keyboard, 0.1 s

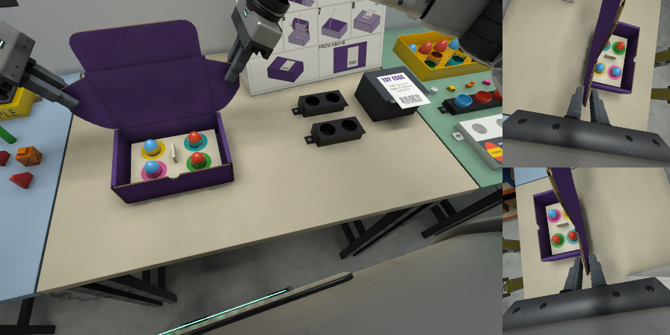R -41 307 420, -48 87 -13, -24 1 97, 14. L -327 307 348, 49 87 12, 24 0 -97, 15. Base. Head -17 57. Camera 478, 0 84 54, 100 0 0

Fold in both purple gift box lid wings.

R> x5 L> x5
